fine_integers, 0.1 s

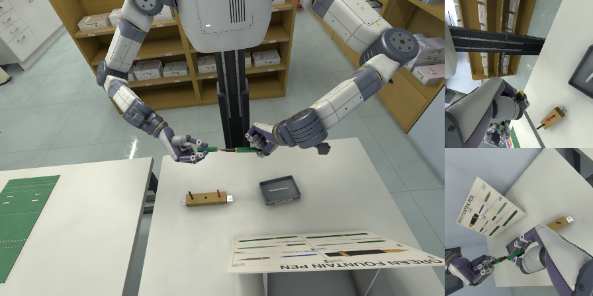R 434 -102 244, -1 99 -17, 70 -11 -71, 6, tips 15 35 124, 24 55 126, 6 56 126, -10 43 56, -22 42 50. L 439 43 210, 13 -65 -75, 99 1 16, 0, tips 36 -57 108, 21 -42 63, 5 -40 64, -10 -37 59, -22 -37 55. Base. Camera 863 4 755, -64 -7 -76, 2 99 -11
43370,-10232,24368,-16405,-6754,-5512,569,1490,3488,12383,2409,5518,12556,607,5597,12557,-1037,4332,5555,-2203,4198,5042,43854,4274,20989,17979,17152,-4994,0,3589,-5665,10759,2053,-4175,6295,525,-3979,6385,-994,-3747,5861,-2211,-3749,5451,0,0,0

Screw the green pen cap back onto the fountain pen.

43494,-10048,24180,-16376,-6636,-5647,0,1698,5004,11869,2194,4646,12231,558,4777,12167,-1011,4272,5566,-2161,4197,5033,43863,4269,20999,17978,17149,-4996,0,2928,-8098,7932,1955,-3897,6228,524,-3981,6376,-1003,-3768,5927,-2194,-3752,5450,1,-1,1
